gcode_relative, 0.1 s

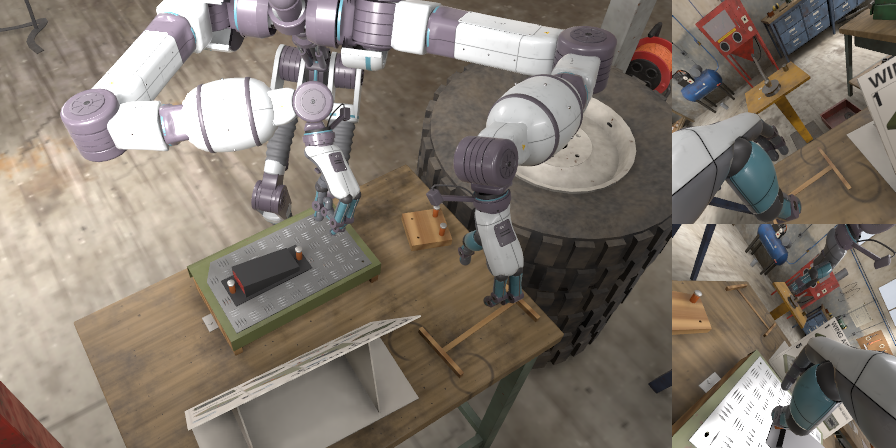R 592 187 154, 30 -22 -93, 66 75 4, 16, tips 22 33 153, 23 83 154, 9 55 93. L 706 506 205, -13 -12 -98, -72 -67 17, 68, tips 22 -13 153, 33 -102 155, 9 -102 154. Base. Camera 1430 372 1255, -60 -12 -79, -19 98 0

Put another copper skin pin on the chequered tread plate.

T1 G91 G1 X-9.5 Y20.4 Z-0.6 A0.3 B-0.2 C3.8 S15.3
T2 G91 G1 X0.0 Y0.0 Z0.0 A0.0 B0.0 C0.0 S68.7
